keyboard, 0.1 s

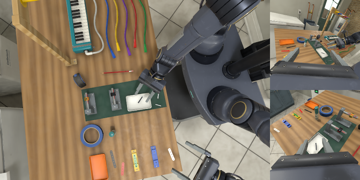R 37 826 88, -41 69 -60, -83 0 56, 50. L 181 717 -163, -84 27 47, 43 -21 88, 110. Camera 945, 0 99 14, 100 0 0

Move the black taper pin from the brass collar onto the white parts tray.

esc
